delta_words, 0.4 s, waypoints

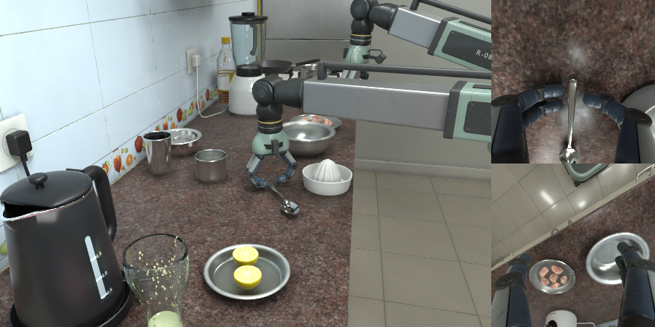R 321 307 1225, -3 100 3, -66 0 -75, 126, tips 0 -75 146, 12 74 147, -12 74 147. L 59 465 936, 4 100 1, 97 -4 25, 25, tips 0 22 130, 12 -20 131, -12 -20 130. Camera 1382, -1 40 92, 100 2 0

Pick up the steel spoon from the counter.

R right 0 L down 8t500500500i500500499m500500500
